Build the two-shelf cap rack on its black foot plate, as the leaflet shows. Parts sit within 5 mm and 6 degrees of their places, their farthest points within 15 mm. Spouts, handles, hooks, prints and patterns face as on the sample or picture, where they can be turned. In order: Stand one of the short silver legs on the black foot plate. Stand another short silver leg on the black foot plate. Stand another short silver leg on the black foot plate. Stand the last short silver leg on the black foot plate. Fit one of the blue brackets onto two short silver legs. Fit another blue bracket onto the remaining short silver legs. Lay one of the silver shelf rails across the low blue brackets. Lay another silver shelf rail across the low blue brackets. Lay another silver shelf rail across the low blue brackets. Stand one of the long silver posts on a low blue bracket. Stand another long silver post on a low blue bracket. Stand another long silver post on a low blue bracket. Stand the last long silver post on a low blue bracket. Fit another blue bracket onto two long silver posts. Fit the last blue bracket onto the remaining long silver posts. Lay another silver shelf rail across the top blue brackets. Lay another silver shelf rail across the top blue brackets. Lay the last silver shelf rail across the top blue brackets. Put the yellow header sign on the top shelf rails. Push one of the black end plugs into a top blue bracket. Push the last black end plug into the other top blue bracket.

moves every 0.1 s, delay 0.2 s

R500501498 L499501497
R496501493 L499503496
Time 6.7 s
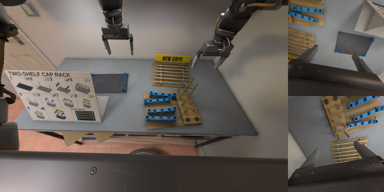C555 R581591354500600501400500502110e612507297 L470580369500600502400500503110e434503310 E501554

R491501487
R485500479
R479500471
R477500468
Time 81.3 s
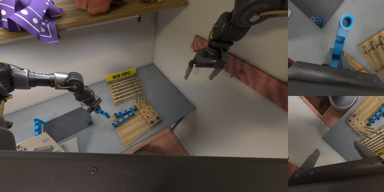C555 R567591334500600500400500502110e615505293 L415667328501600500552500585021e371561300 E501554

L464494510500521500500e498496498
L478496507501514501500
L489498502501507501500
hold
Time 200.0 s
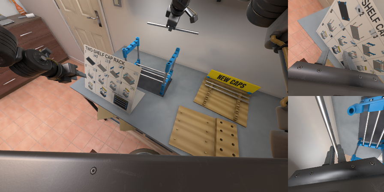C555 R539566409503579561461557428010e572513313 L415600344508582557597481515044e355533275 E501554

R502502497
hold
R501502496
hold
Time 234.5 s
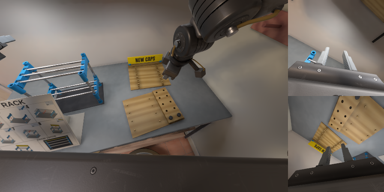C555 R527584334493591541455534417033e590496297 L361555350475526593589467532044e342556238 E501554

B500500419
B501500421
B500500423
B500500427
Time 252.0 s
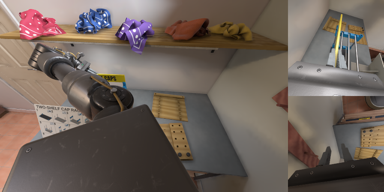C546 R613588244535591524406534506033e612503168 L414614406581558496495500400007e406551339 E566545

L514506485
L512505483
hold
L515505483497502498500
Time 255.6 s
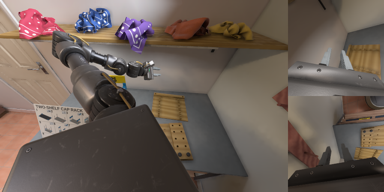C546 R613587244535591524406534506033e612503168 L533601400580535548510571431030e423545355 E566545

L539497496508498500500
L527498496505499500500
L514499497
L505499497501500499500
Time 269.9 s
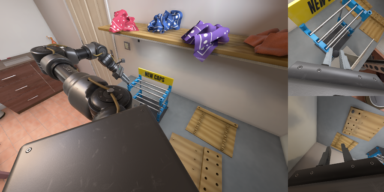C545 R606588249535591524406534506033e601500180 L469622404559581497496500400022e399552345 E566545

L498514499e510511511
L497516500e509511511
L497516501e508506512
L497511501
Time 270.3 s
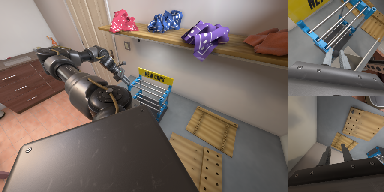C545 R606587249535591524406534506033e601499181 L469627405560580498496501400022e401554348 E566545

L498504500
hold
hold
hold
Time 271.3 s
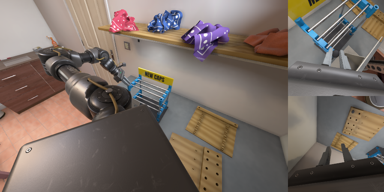C545 R606588249535591524406534506033e601500180 L469629404559580498496500400022e401555347 E566545

L499498499
L499487499
L502477497500501500505
L517476489500502501500
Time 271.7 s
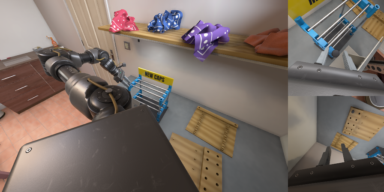C545 R606588249535591524406534506033e601500180 L469630404559581498497500400045e401555347 E566545

L533482480500504501500
L546493473500506501500e515507520
L554502469500506501500e522511525
L555506467500506502500e528509530
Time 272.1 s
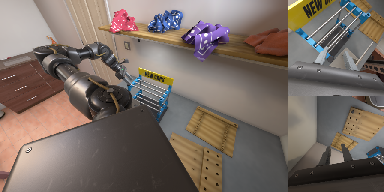C545 R606588249535591524406534506033e601500180 L476620400558581496494500400050e401552347 E566545

L553507465500507502500e531508534
L553505462500507501500e537506535
L551505461500506501500e543505535
L550505459501506501500e547504536
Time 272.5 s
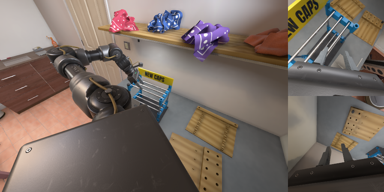C545 R606588249535591524406534506033e601500180 L500622386555583491484500401050e407556354 E566545

L549506459501507501500
L548508458500507502500
L547511457500507502500
L544516457500507501500
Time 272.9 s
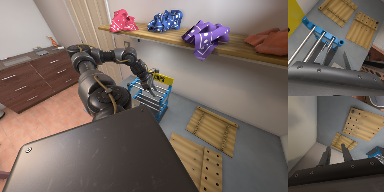C545 R606587249535591524406534506033e601499180 L522623369552584487475500403050e422557366 E566545

L542521456500506501500
L539525455501506501500e578511521
L537527454501506501500
L535526454501506501500
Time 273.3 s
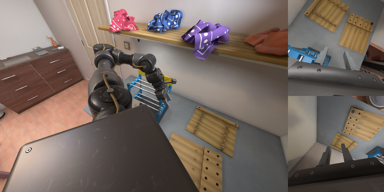C545 R606587249535591524406534506033e601499180 L540629353549585482466500406050e447560378 E566545

L534528451501506502500
L533526451501506501500e580520493
L532526449501507501500
L530525449501507501500
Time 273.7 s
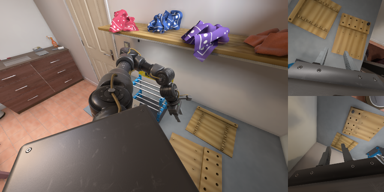C545 R606588249535591524406534506033e601500180 L557641334545587479458500409050e477568382 E566545

L529526446501506501500
L527526446501506501500
L525525445501506502500e562522464
L523525445501506502500e557520460
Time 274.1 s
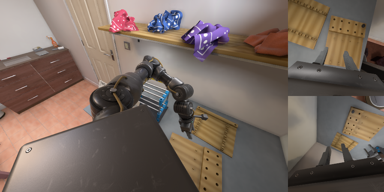C545 R606588249535591524406534506033e601500180 L571652312541588476449500414050e507577375 E566545

L523525444501506501500e552520456
L521524443501506501500e546520454
L519525442501506501500e541521450
L518524443501506500500e535520449
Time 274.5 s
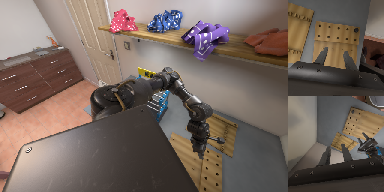C545 R606588249535591524406534506033e601500180 L583663289536589474442500419050e531586358 E566545

L516524442501506500500
L514522446501505501500
L512519453501505501500
L509514464
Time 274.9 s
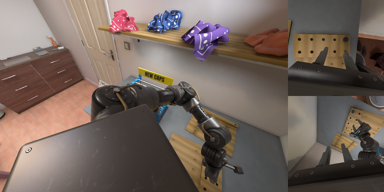C545 R606588249535591524406534506033e601500180 L592674264532590472435500424050e547595336 E566545

L505509477500502500500
L502505490
L499502497
hold
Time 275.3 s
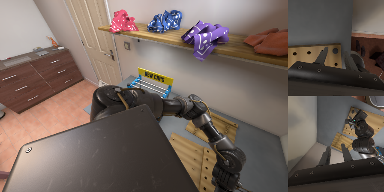C545 R606588249535591524406534506033e601500181 L598682245529591471430500429050e553600321 E566545

hold
hold
hold
L498507500501500500500
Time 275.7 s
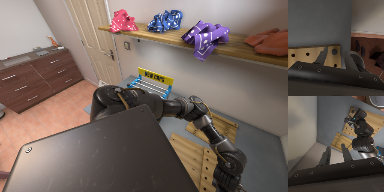C545 R606588249535591524406534506033e601500180 L598682244529591471430499429050e554600320 E566545

L498513501
L498515500501501500500
L498514500
L498513500
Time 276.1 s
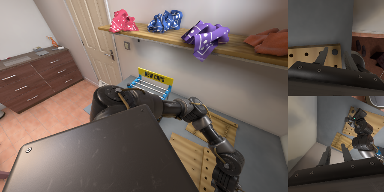C545 R606588249535591524406534506033e601500180 L598685245529591471430500429050e553601319 E566545

L498513499
L498512499
L499510499
L499506500
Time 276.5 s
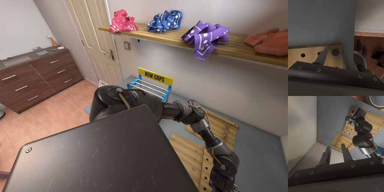C545 R606588249535591524406534506033e601500180 L598691245529591471429500430050e552604318 E566545

hold
hold
L498500499500500500460
L498500499500500500460
L498500500500500500460
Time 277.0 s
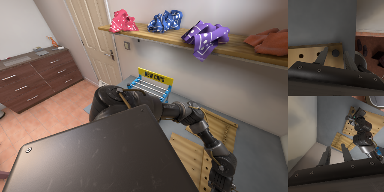C545 R606588249535591524406534506033e601500180 L598693245529591471429500430050e552606317 E566545

L499500500500500500466
hold
hold
hold
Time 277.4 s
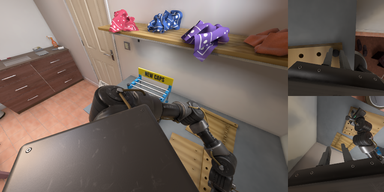C545 R606588249535591524406534506033e601500180 L598693245529591471429500430021e552606317 E566545

hold
L498490499
L498480500
L496473505
L491471511
L482471525
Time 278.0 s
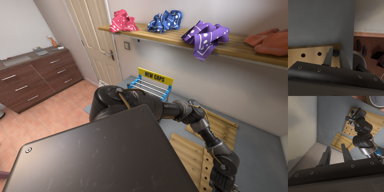C545 R606588249535591524406534506033e601500180 L598689245529591471429500430021e552603318 E566545

L473475538500499501500
L469475545
L467475547
L466475547
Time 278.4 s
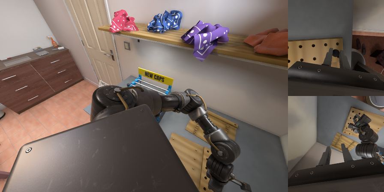C545 R606588249535591524406534506033e601500180 L591676255529591472429500429021e550596332 E566545

L466476546501499500500
L467476546e466475544
L467475547e461473543
L467475546500500501500e456473541
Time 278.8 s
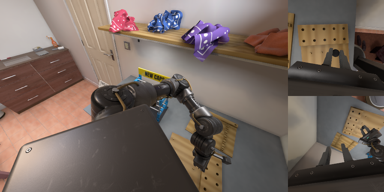C545 R606588249535591524406534506033e601500180 L577665275530591472430500428021e538588352 E566545

L466475547500499501500
L467476547
L467476547
L467475546
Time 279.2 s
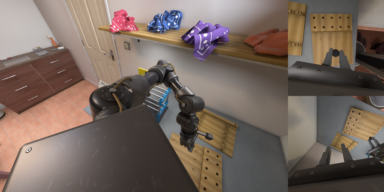C545 R606588249535591524406534506033e601500180 L564654295530591472431500428021e519577369 E566545

L467475546500499500500
L467475546
L467475546
L468475546
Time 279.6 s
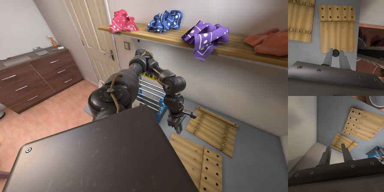C545 R606588249535591524406534506033e601500180 L550643315530591472432500427021e489567381 E566545

L467475546500499501500
L468475546
L468475546
L471478542501499500500
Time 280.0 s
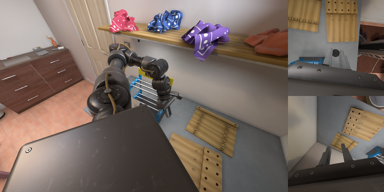C545 R606588249535591524406534506033e601500180 L536632335530591472432500427021e458560381 E566545

L474481538
L481486528
L488491518
L494496509
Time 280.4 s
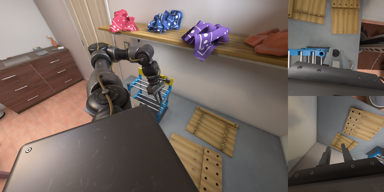C545 R606588249535591524406534506033e601500180 L524622354531591473433501426021e438558375 E566545

hold
hold
hold
L508502503
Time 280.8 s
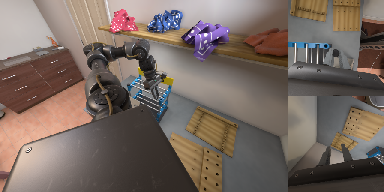C545 R606588249535591524406534506033e601500180 L520619359530592473433500426021e435558373 E566545

L517504508499500500500
L521508510
L520511510
L512513506
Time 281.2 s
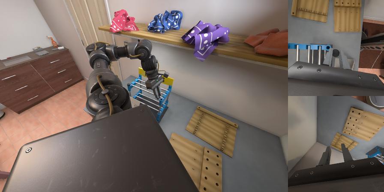C545 R606588249535591524406534506033e601500180 L525620361530591473433500426021e439558376 E566545

L503514501
L498514500
L497514501
L497515502
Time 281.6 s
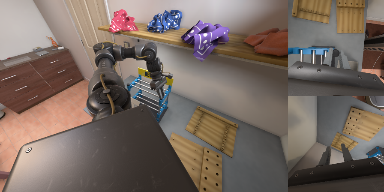C545 R606588249535591524406534506033e600500180 L530625363530591472433499426021e444558377 E566545

L498515502
L498510501
L498504500
L498502500
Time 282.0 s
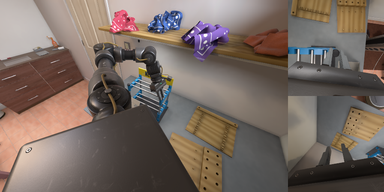C545 R606588249535591524406534506033e601500181 L530629365531591472433500426021e444559378 E566545

hold
hold
hold
L499501499500500500500
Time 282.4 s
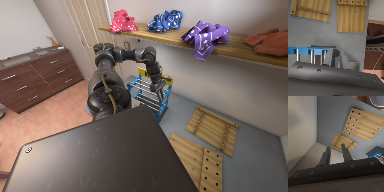C545 R606588249535591524406534506033e601500180 L530630364530591472433500426021e444559378 E566545

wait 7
L499500499500500500523
hold
hold
hold
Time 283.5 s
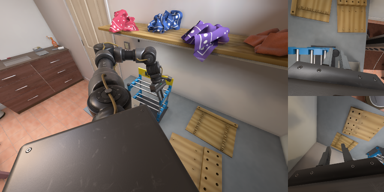C545 R606588249535591524406534506033e601500180 L530630364530591473433500426021e444559378 E566545

hold
L498494499
L498484500
L499483500
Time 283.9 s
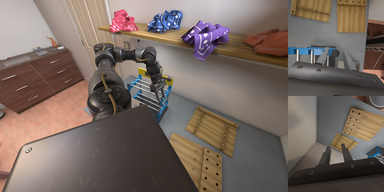C545 R606588249535591524406534506033e601500180 L530629364530591472433500426044e444559377 E566545

hold
hold
Le517504506
hold
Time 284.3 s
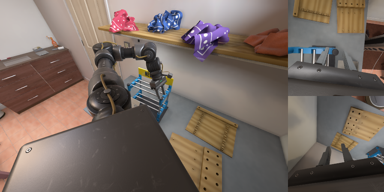C545 R606588249535591524406534506033e601500180 L530624364530591473433500426044e444558377 E566545

hold
Re506508501 Le516509505
L498500499
hold
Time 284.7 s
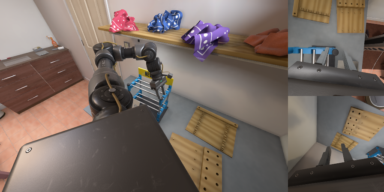C545 R606588249535591524406534506033e601500180 L530624364530591472433500426044e444558377 E566545

Le517512504
Le518514504
Le518515504
Re506508501 Le517520505
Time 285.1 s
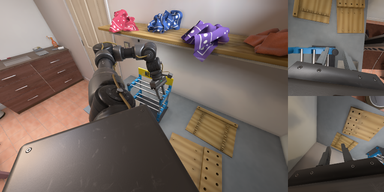C545 R606588249535591524406534506033e601500180 L530624364530591472433500426044e444559377 E566545

L497501499
L495503499e516524504
L491495499500495500526
L483482498501488498500
